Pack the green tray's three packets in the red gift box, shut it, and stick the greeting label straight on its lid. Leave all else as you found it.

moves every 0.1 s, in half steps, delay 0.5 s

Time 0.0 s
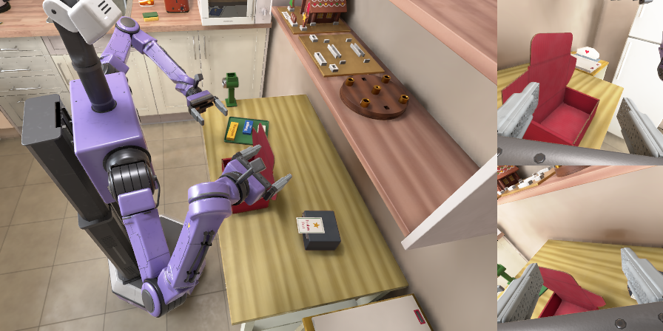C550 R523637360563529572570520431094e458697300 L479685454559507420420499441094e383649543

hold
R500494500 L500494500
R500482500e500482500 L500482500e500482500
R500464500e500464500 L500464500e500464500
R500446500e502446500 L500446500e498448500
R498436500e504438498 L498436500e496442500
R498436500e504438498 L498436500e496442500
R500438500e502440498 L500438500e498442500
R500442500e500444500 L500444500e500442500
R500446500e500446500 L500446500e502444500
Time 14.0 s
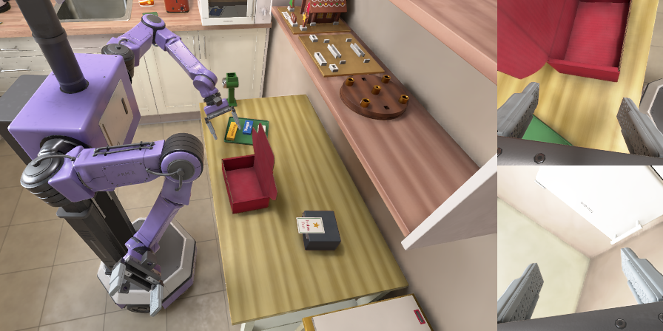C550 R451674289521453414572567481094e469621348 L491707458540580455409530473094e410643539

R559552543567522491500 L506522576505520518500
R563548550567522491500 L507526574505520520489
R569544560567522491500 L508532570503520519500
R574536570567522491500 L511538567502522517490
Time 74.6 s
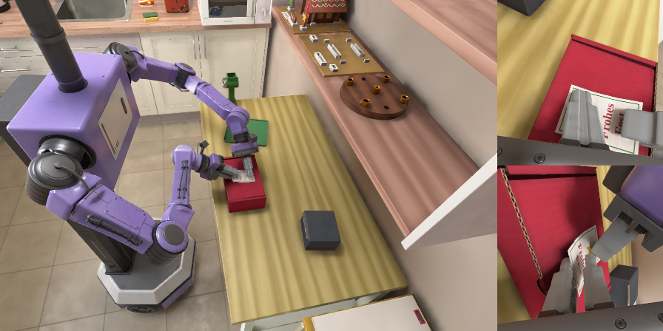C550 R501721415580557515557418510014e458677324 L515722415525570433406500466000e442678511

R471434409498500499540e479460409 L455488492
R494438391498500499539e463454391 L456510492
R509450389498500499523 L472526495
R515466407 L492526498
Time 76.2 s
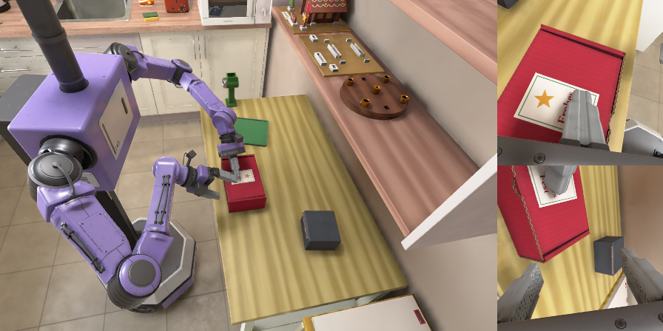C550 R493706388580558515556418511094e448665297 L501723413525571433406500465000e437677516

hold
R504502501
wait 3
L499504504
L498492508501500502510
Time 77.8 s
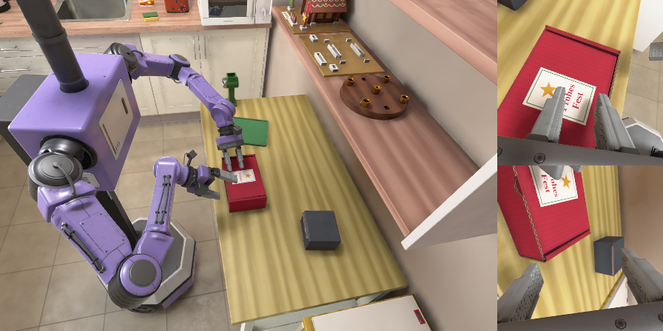C550 R494706388580558515557418511094e449665297 L501713421525571434406500465062e433672522

L503474544
L502486523
hold
hold
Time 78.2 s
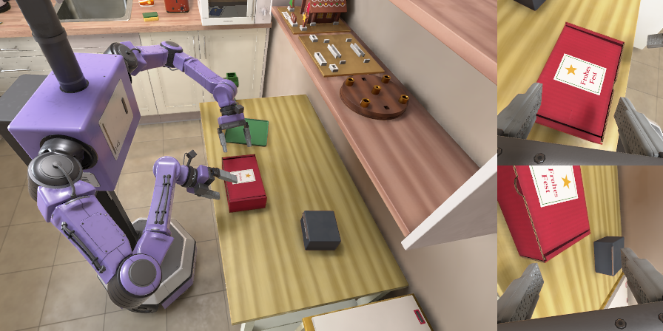C550 R494706388580558515557418511094e449665297 L502703439525571434406500465094e426662530

hold
hold
hold
hold
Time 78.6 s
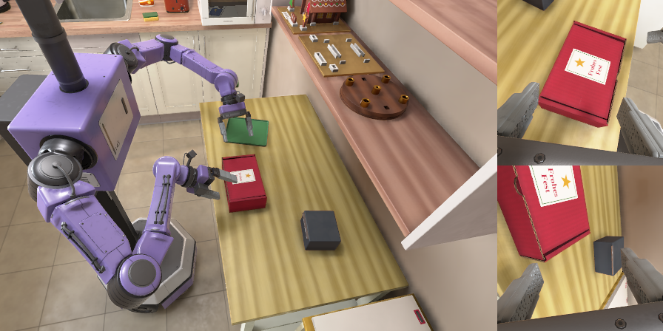C550 R494706388580558515557418511094e449665297 L503700444525571434406500465094e423659532

hold
hold
hold
hold
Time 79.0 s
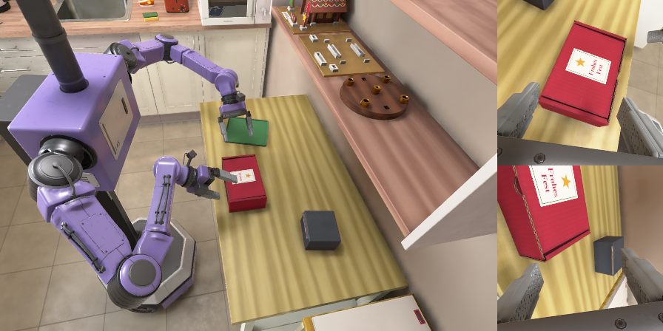C550 R494706388580558515557418511094e449665297 L503700444525571434406500465094e424659532

hold
hold
hold
hold
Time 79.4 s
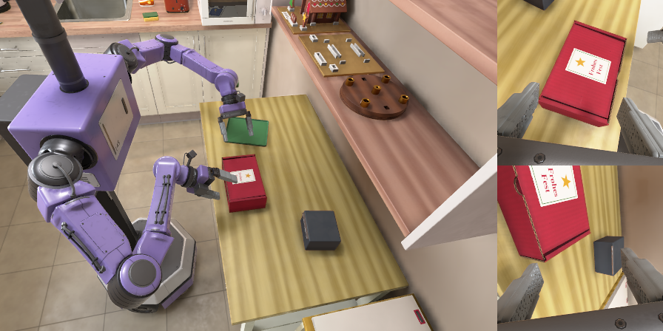C550 R494706388580558515557418511094e449665297 L503700444525571434406500465094e424659532

done
